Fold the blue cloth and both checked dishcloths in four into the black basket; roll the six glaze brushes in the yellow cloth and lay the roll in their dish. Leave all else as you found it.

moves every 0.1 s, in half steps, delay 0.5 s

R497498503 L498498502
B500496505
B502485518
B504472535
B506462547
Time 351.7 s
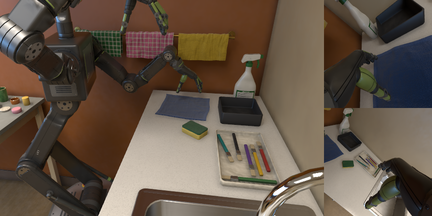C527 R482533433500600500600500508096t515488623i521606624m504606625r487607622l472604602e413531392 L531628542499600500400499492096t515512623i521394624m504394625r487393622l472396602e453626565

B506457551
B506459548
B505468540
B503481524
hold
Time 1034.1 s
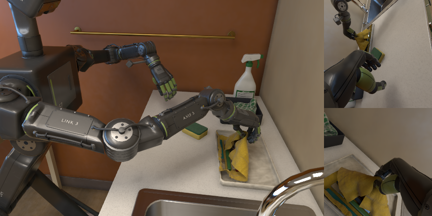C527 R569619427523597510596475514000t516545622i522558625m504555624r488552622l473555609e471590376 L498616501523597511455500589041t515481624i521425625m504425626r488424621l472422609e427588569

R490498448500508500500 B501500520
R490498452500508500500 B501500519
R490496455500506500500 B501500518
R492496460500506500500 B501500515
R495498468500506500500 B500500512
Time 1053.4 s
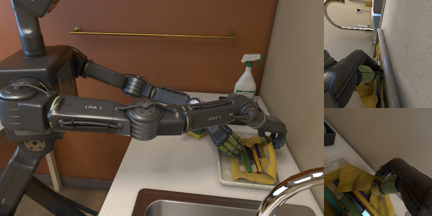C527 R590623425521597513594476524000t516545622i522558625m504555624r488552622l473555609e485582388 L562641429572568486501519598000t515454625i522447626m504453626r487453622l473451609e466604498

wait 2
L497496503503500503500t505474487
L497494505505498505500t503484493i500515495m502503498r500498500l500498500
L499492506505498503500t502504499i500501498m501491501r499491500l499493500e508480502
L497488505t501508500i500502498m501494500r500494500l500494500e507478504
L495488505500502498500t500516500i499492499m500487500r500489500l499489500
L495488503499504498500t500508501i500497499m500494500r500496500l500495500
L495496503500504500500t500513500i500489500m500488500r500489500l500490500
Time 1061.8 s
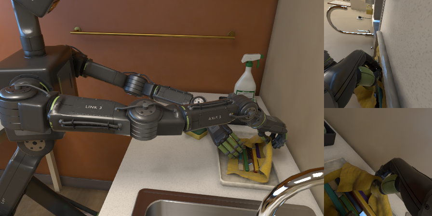C527 R590623425521597513594476524000t516545622i522558625m504555624r488552622l473555609e485582388 L562642429569569478509521597000t516448618i520440624m504444623r487443622l473441610e467601496

Li499514495
L498498501500500500500t502489495m501503499
hold
Lt502489494i500515494m500503499
Lt502488494r500501500l500501500
Lm500503499
L493498502i499515495
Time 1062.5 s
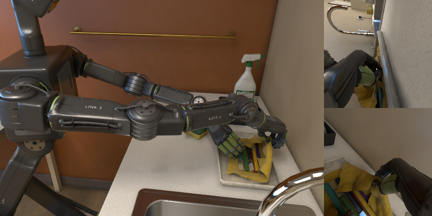C527 R590623425521597513594476524000t516545622i522558625m504555624r488552622l473555609e485582388 L562642429569569478509522597000t516447618i521441625m504446623r487446622l473444610e467601496

L493496502502500499500
L495492503506500500500t499509505i500504500m500501502r500505500l500506500
L496486501508500500500i500505500
L496484499509500498500t499507504i500506499m500502501r500505500e506476501
L494484500509500498500t499502502i500508499m500504500e509472504
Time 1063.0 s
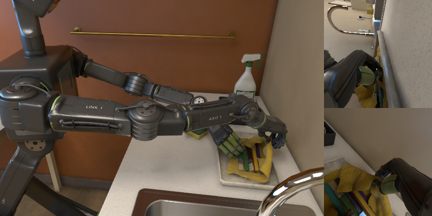C527 R590623425521597513594476524000t516545622i522558625m504555624r488552622l473555609e485582388 L563642429569569478509522597000t516447619i521441625m504447623r487447622l473445610e467601495

L495484503509500498500t499499501i500507499m500505500
L495488503506500500500t499498500i499507499m500505500
Li499508498
Lt501489496i499509497m500504498
L496496501t502477491i498515494m501506496
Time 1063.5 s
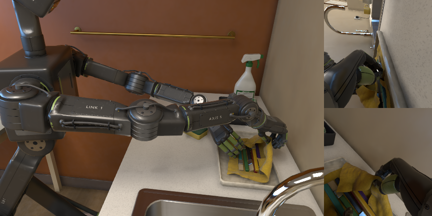C527 R590623425521597513594476524000t516545622i522558625m504555624r488552622l473555609e485582388 L562640428570569482510516598000t516454624i521443626m504448625r487452622l473450610e468598497

Lt503470486i498518492m501508495
hold
hold
hold
Lt501505500i502503499m500497500r500496500l499496500
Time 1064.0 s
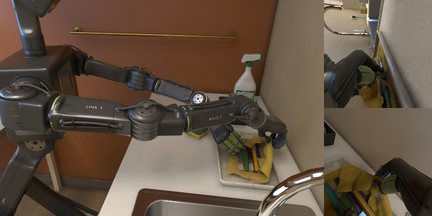C527 R590623425521597513594476524000t516545622i522558625m504555624r488552622l473555609e485581388 L562638429570570485510512599000t515456625i522448626m504452626r487453622l473451610e469595498

hold
Lt500505500i502503499
Lt500499499i500504499
Lt500491497i499506498m500504499r500504500l500503500
Lt502480493i499511496m500507498l500504500
Lt503471488i498516493m501510496
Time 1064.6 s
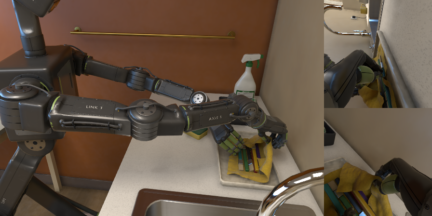C527 R590623425521597513594476524000t516545622i522558625m504555624r488552622l473555609e485581388 L562638429570570485510512599000t514454624i520446627m504452625r487452622l473450610e469595498

Lt504472487i498517492
Lt504474488
Lt501506501i501502500m501498500r500496500l500496500
Li504502500m500497500
Lt501506500
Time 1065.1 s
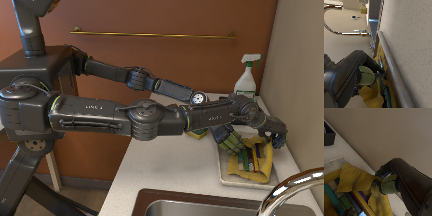C527 R590623425521597513594476524000t516545622i522558625m504555624r488552622l473555609e485581388 L562638429570570485510512599000t514454623i522448626m503452626r487453622l472450610e469595498

Lt500502499i501502499m500499500
Lt500499499i500503499
Lt501496499i499503499m500501499
L493492502500496500500
L491484504493486504500m500501499
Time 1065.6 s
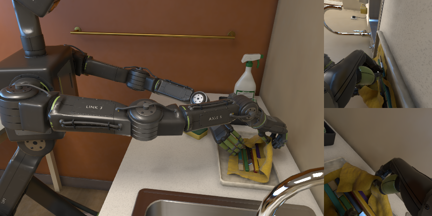C527 R590623425521597513594476524000t516545622i522558625m504555624r488552622l473555609e485581388 L562638429570570485510512599000t514456624i522447627m503450626r487450622l472447610e469595498

L490478506487480509500t501498499i500502499
L490480506487478511500t501502500i500498500m500498500r500497500l500497500
L489484503487478511500t500508500i500494500m500494500r500493500l501495500
L489488503485476511500t500510501i500489502m500492501r501492500l500494500e506472516
L489492503485476511500t500508501i500494500m501494500l500494500e505464514
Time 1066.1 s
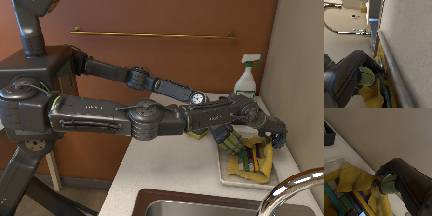C527 R590623425521597513594476524000t516545622i522558625m504555624r488552622l473555609e485581388 L562638429570570486507513599000t514456623i522448626m503449625r487449622l472447610e469595498

L488492505485476511500r500497500
L487492503485478511500e502478507
L487492503485478511500m500499500e498510510
L489494503484476513500t501499500i499501499
L493494504485476511500
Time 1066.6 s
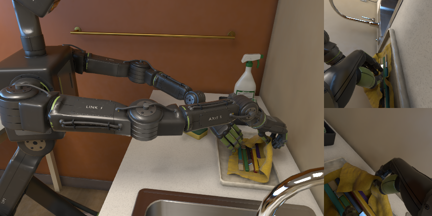C527 R590623425521597513594476524000t516545622i522558625m504555624r488552622l473555609e485582388 L560634430565575491484525596008t514464624i522440627m503443626r488442622l473441610e470589505

L495494503487476509500t501505500i500495499m500494500r500494500l500494500
L497496503487478511500i500494500
L497496503487478511500
L500496502487476511500
L500498502487476511500
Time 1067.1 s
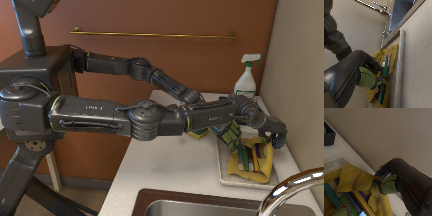C527 R590623425521597513594476524000t516545622i522558625m504555624r488552622l473555609e485582388 L559633431559581494461535586011t515466624i521441625m504440625r487440622l473438610e470587508

L501498502489478512500
L501498502489478512500
L501496502489478512500
L501498502488478513500
L501498502488478513500
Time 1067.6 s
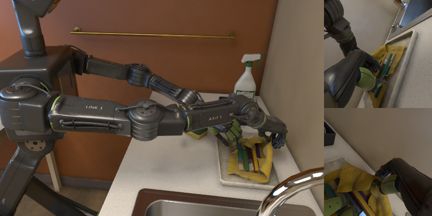C527 R590623425521597513594476524000t516545622i522558625m504555624r488552622l473555609e485582388 L559633431551586495440539570021t515471624i521435625m504435625r487434622l473432610e469594507

L501500502489478512500
L503500503489478512500e504492476
L501500502487476511500e505486481
L501498502487476511500e504482483
L501506502492482514500t500501500i500499500r500499500l500499500e506476475
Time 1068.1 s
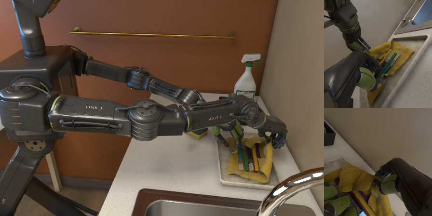C527 R590623425521597513594476524000t516545622i522558625m504555624r488552622l473555609e485582388 L559633432541591495422537551021t515471624i521435625m504435625r487434622l473432610e468597503

L504514499499490520500
L502520500503496521500e505472456
L498510500503500511500
hold
hold
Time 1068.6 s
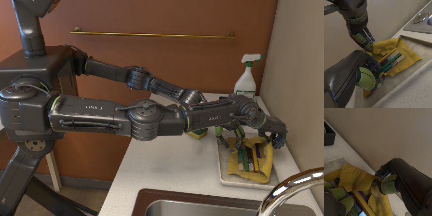C527 R590623425521597513594476524000t516545622i522558625m504555624r488552622l473555609e485582388 L560634432531595493410532528021t515471624i521435625m504435625r487434622l473432610e469595498

hold
hold
Lr500501500l500501500
L497504503500500502500i500501500
L497510505501500504500i500499500
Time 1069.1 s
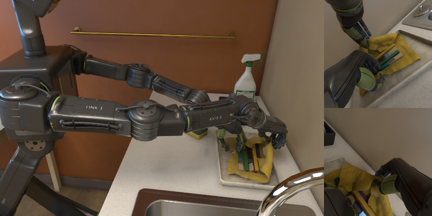C527 R590623424521597513594476524000t516545622i522558625m504555624r488552622l473555609e485582388 L561638431520598495406521526023t515472624i521434625m504435625r487433622l473431610e470589492

L497510505t500495499i500502499m500502499
L497508503t500497500i500503500m500503500r500503500l500503500
L499506504t500496499m500501500r500505500l500505500
L501502502t500499501m500503501
L504500501t500498501i500503500m500503500
L503500503i500504500m500505500r500503500l500503500
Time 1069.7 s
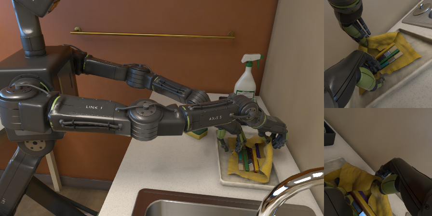C527 R590623425521597513594476524000t516545622i522558625m504555624r488552622l473555609e485581388 L561639432519598495405520526023t515472624i521434625m504435625r487434622l473432610e470590491

L501502502t500497500i500504500m500503500
L503502503500500500500t500496499r500505500l500505500
L504502501t501488496i500505498m500503498r500505500l500505500
L504502501t501482493i499509497m500505498
L504500501t502482492i499509496m500505498
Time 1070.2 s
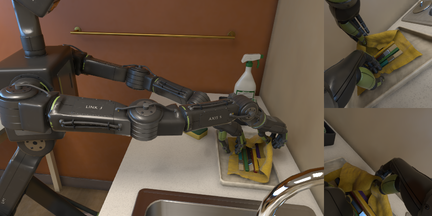C527 R590623425521597513594476524000t516545622i522558625m504555624r488552622l473555609e485581388 L562641432519598495405519526014t515468624i521438625m504439625r487439622l473437610e470590489

L502498500t501485494r500501500
Li500509497l500501500
Lr500501500
Lt502487494i500511496m500501500r500502500l500502500
Lt502487495
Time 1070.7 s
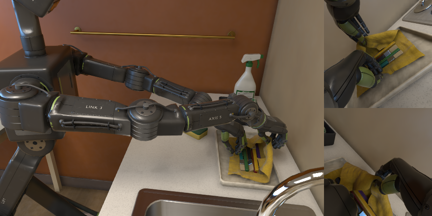C527 R590623425521597513594476524000t516545622i522558625m504555624r488552622l473555609e485582388 L564641432518598495405519526000t516459622i521444624m504445623r487445622l473443610e470590485

Li499512496m500502500
hold
L495498503i499513496r500501500l500501500
Lt502486494m500502499
Li499513495r500501500l500501500
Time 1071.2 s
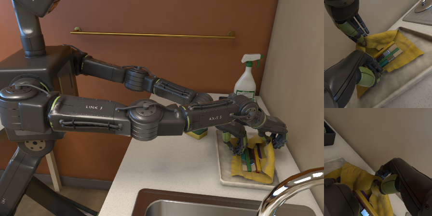C527 R590623425521597513594476524000t516545622i522558625m504555624r488552622l473555609e485581388 L565641432518598495405519526000t516455621i521442625m504448623r487447622l473445610e469589483

Lr500501500l500501499
L495496503i499514495
Lm501502500
L495492505499500498500
L493490504498500493500r500501500l499501500
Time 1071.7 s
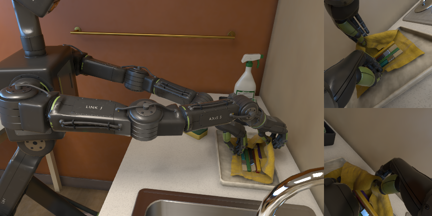C527 R590623425521597513594476524000t516545622i522558625m504555624r488552622l473555609e485581388 L565642432519598495405519526000t516454622i521442626m504449623r487449622l473447610e469589483

L491490504497500489500t502486494m500503499
L489488503495500488500
L489490503496500491500
L491490504496500491500i498515495r500501500
L491490502497500489500
L491490502497500489500i498515494m500503499l500501500
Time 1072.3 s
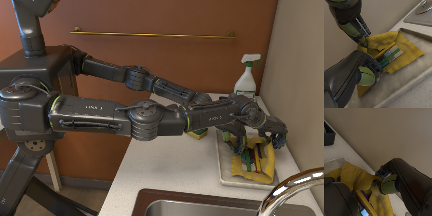C527 R590623425521597513594476524000t516545622i522558625m504555624r488552622l473555609e485581388 L565640432522597494406523526000t516453621i522442626m505449624r487450622l472448609e470590486

L489490501496500491500t502486494
L491490504496500491500m500504498
L489490503497500489500e500504516
Lr500499500l500499500
Lr500498500l500498500
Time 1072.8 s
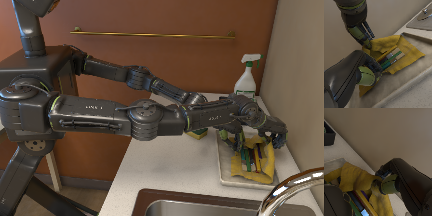C527 R590623425521597513594476524000t516545622i522558625m504555624r488552622l473555609e485581388 L564638432532594491409533525000t515452621i521445626m504449624r487451622l472449609e470592494

hold
L498496501
L496486501499500498500t502495497i500508497m500501499r500498500l500497501
L494478500500500494500t500507501i501500499m500495501r500493500l500493501
L491482502500500492500t500518503i501492501m500491501r500489500l500490500
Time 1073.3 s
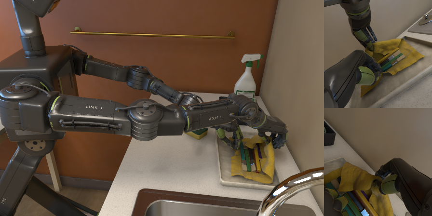C527 R590623425521597513594476524000t516545622i522558625m504555624r488552622l473555609e485582388 L562636432539592489412540524000t515451621i521445625m504449624r487451622l472449609e469594500

L487492501498500491500t499516503i500493501m500491502r500492500
L487502501496500491500t500516502i500490501m500489501r500491500l499490500
L489504501498500491500t500507500i500495499m500493500r500495500l500494500
L494504500498500493500t500508500i500493500m500492500r500492500l500492500
L496502499
